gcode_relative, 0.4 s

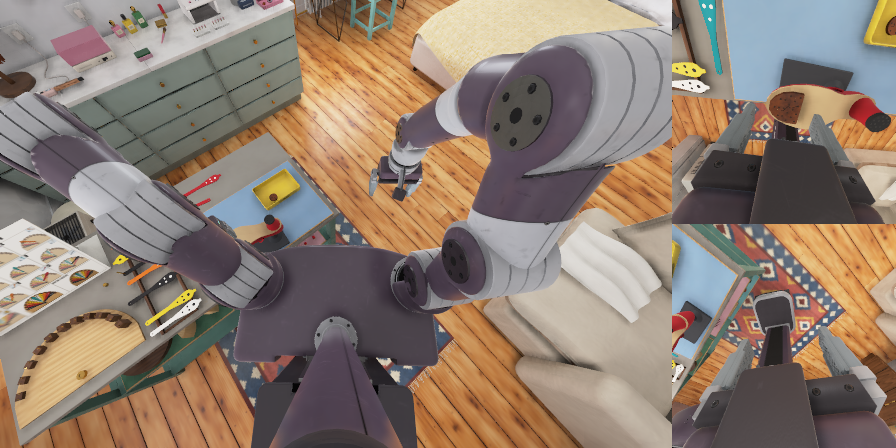R 318 -143 1221, 0 0 -100, 0 -100 0, 94. L 209 397 1050, 1 0 -100, 58 -82 1, 79. Base. Camera -4 4 1778, 36 1 -93, 2 -100 0

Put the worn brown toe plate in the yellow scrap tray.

T1 G91 G1 X0.3 Y-0.2 Z-0.1
T2 G91 G1 X-0.4 Y1.9 Z-8.4
